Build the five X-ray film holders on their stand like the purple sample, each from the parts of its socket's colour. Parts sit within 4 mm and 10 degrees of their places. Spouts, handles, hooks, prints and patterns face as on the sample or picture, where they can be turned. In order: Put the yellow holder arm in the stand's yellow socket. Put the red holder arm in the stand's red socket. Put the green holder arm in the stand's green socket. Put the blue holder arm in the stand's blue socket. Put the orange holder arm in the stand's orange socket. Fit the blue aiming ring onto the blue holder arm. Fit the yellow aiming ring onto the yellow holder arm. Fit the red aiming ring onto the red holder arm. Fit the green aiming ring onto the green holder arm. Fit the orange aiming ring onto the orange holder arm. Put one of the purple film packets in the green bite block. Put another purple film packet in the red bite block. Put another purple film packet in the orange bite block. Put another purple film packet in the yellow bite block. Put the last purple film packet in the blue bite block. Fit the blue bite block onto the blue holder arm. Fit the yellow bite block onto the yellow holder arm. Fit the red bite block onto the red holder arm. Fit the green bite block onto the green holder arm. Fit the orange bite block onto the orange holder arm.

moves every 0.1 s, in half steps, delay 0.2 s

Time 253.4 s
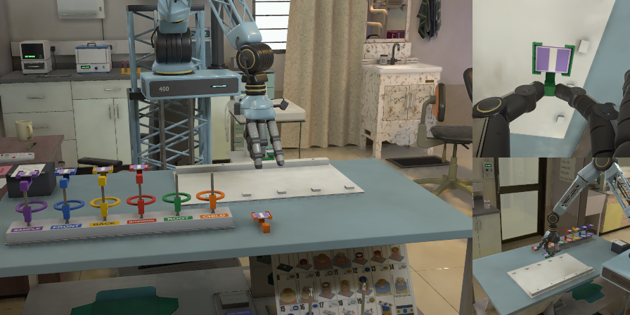C516 R513607626501600498536498407009t500480674i530608670m500513675r470595676e459447676

R433472412500448500500
R433474410500448500500
R433476410500448500500
R435476411498448498500e425542472
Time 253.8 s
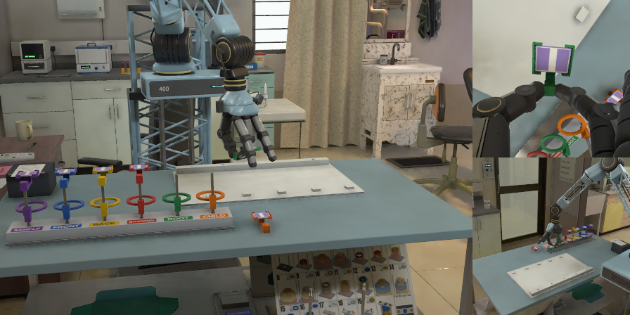C516 R497600605503600499571498430009t500480674i530608670m500513675r470595676e437453669

R433478412498448498500
R431478412500448500500
R433480410500446500500
R435482411500446500500
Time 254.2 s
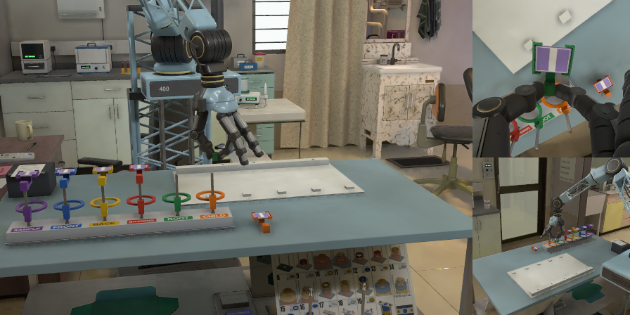C516 R483595587504600501592497461009t500480674i530608670m500513675r470595676e422462663

R433488412500450500500
R438492419498452502500
R451500434498460502500e477554473
R467508454498472502500e484544478
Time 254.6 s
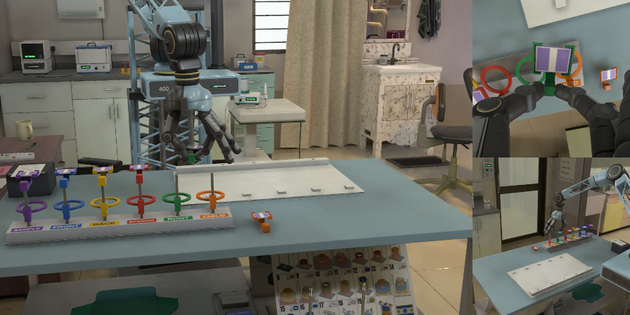C516 R471592571503600503600497494009t500480674i530608670m500513675r470595676e416471658

R481512474500486500500e493528487
R493508489500494500500
hold
hold
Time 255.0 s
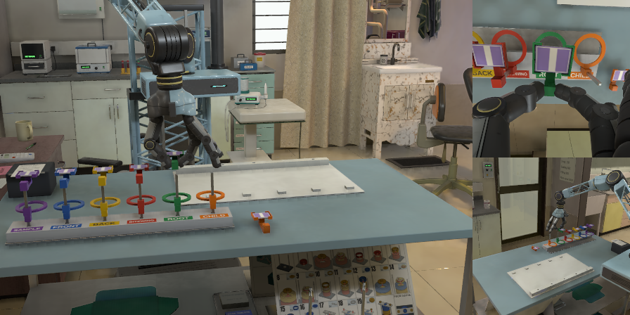C516 R463593560503600503599497516009t500480674i530608670m500513675r470595676e412481653

hold
R504506500500496502500
R506512501500494502500
R504518500
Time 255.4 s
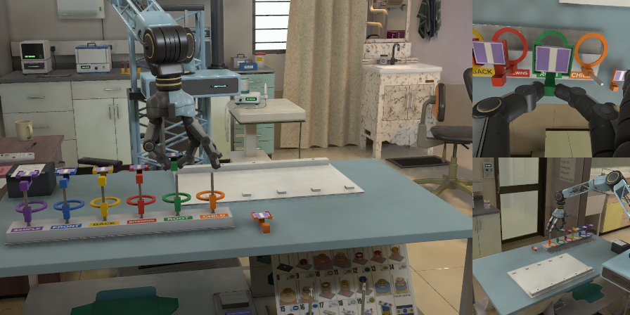C516 R463593560503600503599497517009t500480674i530608670m500513675r470595676e412481653

R502516500500498500500
R500516500
R502518500
R500522500
